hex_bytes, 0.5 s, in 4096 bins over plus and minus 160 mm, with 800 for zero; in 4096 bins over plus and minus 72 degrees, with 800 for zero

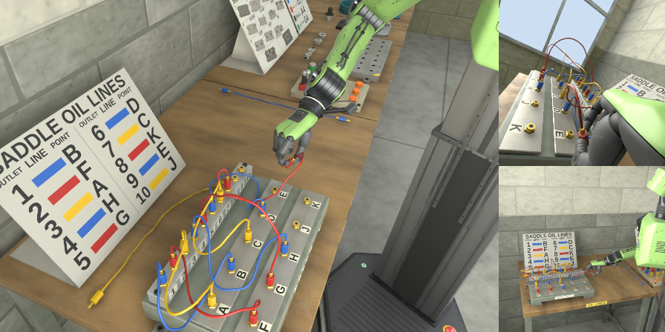R 106 600 696, -16 92 -34, -71 -35 -61, 3, tips 17 34 107, 19 58 108, 7 45 62, -10 44 55. Base. Camera 706, 2 65 76, 100 -3 0

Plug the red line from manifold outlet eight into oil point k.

AB59147347BA9E0AC2FFF800800800800800800800800800800800800800800800
